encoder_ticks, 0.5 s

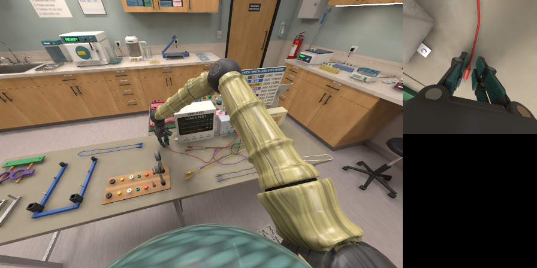R joints 109 4 39 78 -53 -49 22, 844 44 829, 2 1 -100, -48 88 0, 21. Torso joints 660. Base. Head -16 42. Camera 131 -23 1515, 71 -21 -67, -28 -96 0
3289,2094,2487,2933,1443,1491,2302,21,660,0,0,2048,1865,2525

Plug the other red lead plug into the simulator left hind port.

3328,2104,2489,2964,1457,1481,2303,58,660,0,0,2048,1867,2525
